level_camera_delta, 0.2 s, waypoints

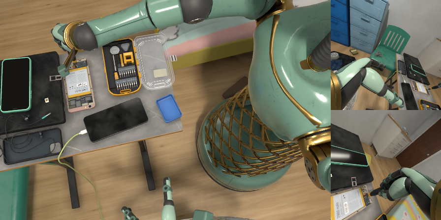R -240 739 393, -7 100 1, -70 -6 71, 5, tips 12 31 104, 20 49 105, 5 48 105. L -34 641 27, -38 45 81, 78 -32 54, 81, tips 13 10 103, 18 -89 104, 3 -89 105. Camera 853, 0 95 30, 100 0 0

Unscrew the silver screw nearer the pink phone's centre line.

R500502500500500500495t502509497i500495498m500497499 L500500500
